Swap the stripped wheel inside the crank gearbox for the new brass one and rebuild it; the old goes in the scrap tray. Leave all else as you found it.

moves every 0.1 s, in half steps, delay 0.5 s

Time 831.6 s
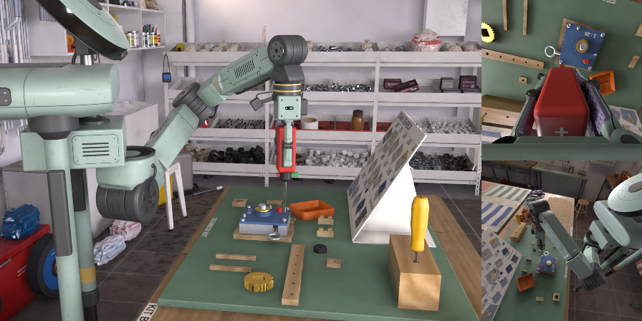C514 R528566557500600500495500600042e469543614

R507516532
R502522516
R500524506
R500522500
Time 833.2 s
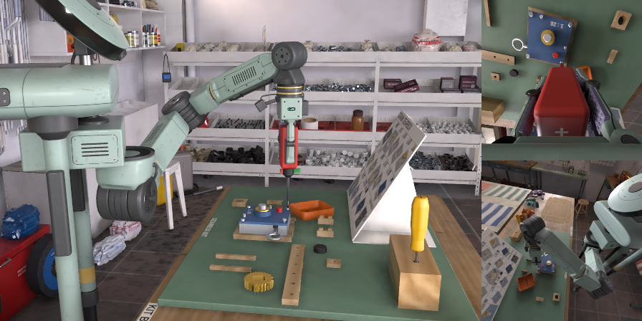C514 R532571580501600500495500600042e461550621

hold
hold
hold
hold
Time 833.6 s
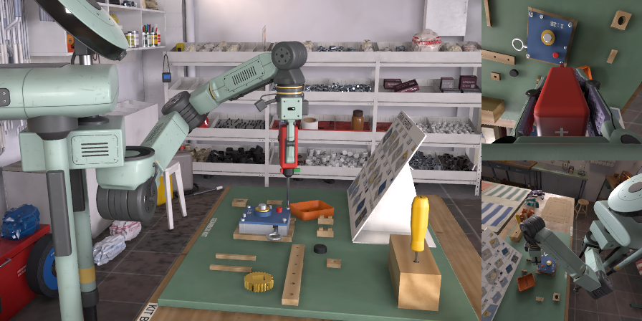C514 R532571580501600500495500600042e461550621

R500512502
hold
hold
R502512500
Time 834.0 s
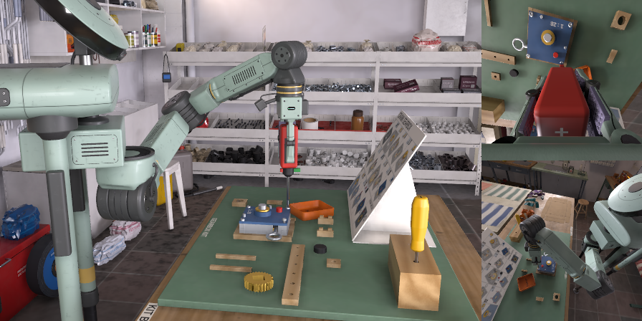C514 R532570580501600500495500600042e461550621

hold
hold
hold
R500512502
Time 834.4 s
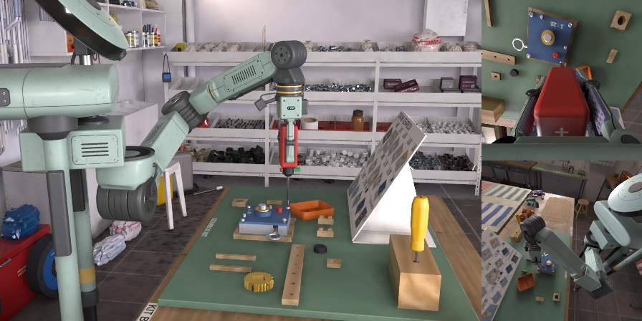C514 R532570581501600500495500600042e461550621

hold
hold
R502512500
hold
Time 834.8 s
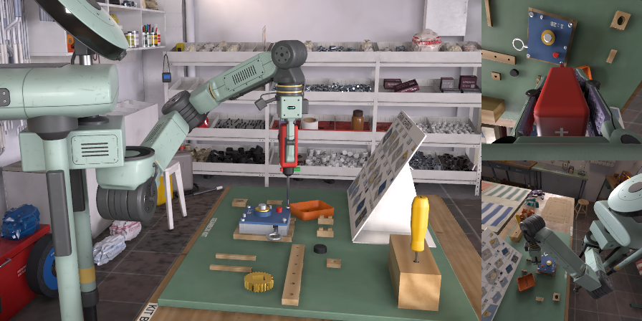C514 R532570580501600500495500600042e461549621

hold
hold
R500512502
hold
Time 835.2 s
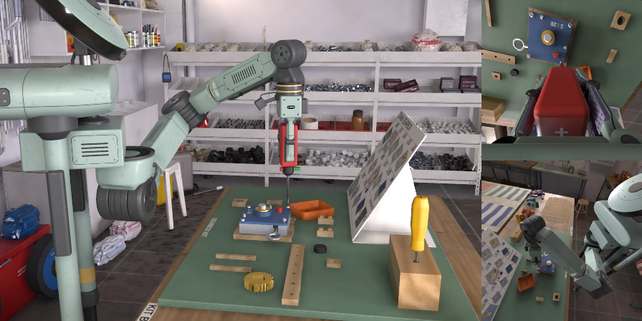C514 R532570580501600500495500600042e461550621

hold
R502512500
hold
hold
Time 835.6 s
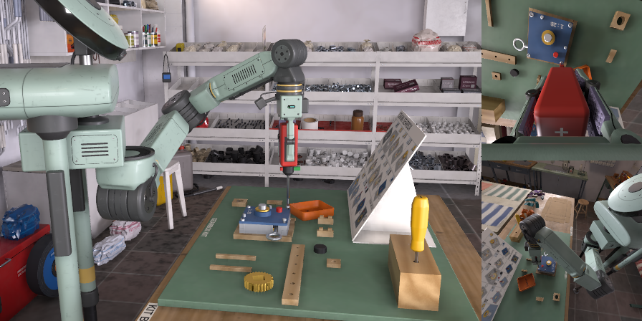C514 R532569580501600500495500600042e461549620

hold
hold
hold
hold
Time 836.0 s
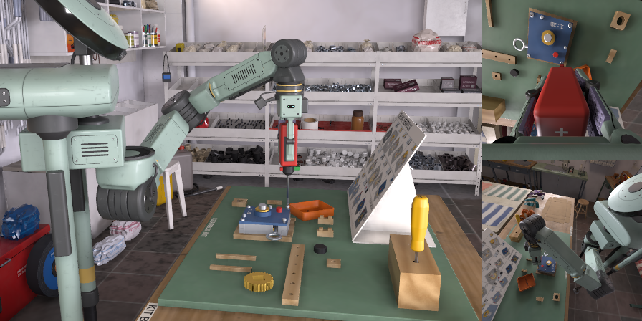C514 R532569580501600500495500600042e461549621

hold
hold
hold
hold
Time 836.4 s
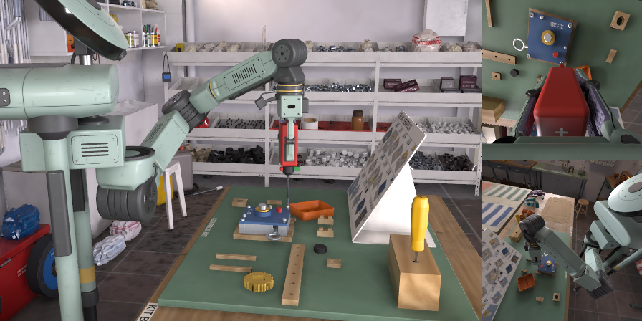C514 R532569580501600500495500600042e462549620

R500514500
hold
hold
R502514502
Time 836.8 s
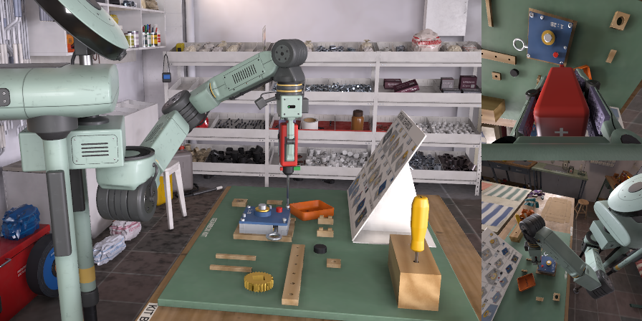C514 R532569580501600500495500600042e462549620

hold
hold
hold
hold
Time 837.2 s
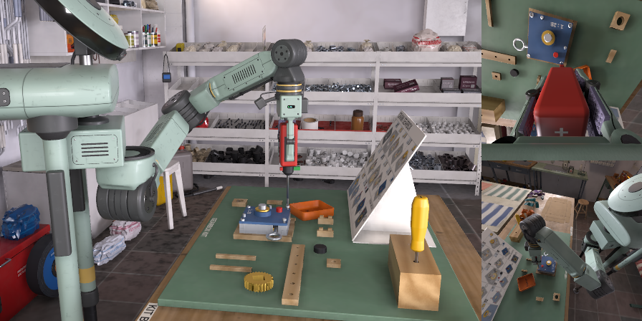C514 R531569580501600500495500600042e461549620

hold
hold
hold
hold
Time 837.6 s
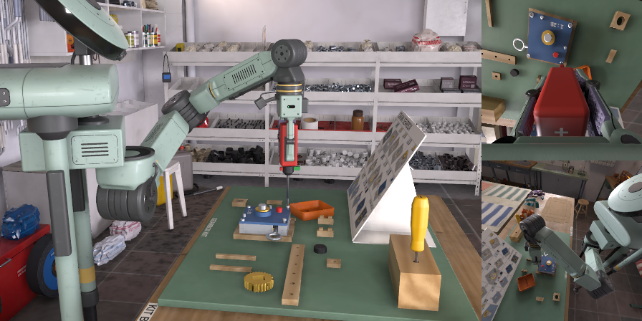C514 R532569580501600500495500600042e461549621

hold
hold
R502496500
R498478500
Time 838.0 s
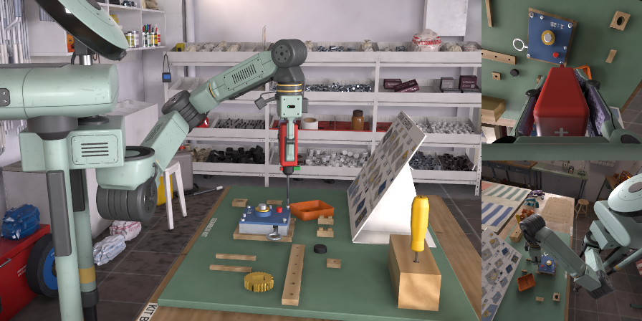C514 R532569580501600500495500600042e461549621

R482472502e486482496
R460476505e464482503
R434488511e438490511
R414496514e418498516
